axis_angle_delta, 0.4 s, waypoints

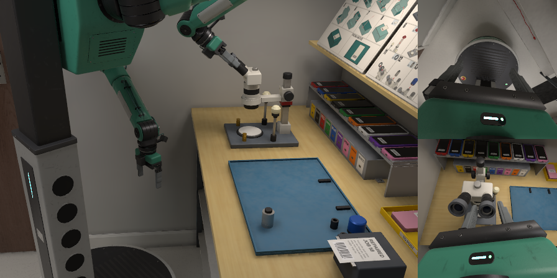R 532 -133 1108, 59 -47 -66, -47 -86 19, 47. L 269 46 652, 0 0 -100, 0 -100 0, 110. Base. Camera -518 -1132 1494, 62 66 -43, 73 -68 2

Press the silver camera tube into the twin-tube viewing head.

right position: -1.5 1.0 2.4; rotation: -0.48 -0.85 -0.20 0.1; gripper: 5.2
left position: 0.0 0.0 0.0; rotation: -0.18 -0.98 -0.10 0.1
base: 0.0 0.0 0.0
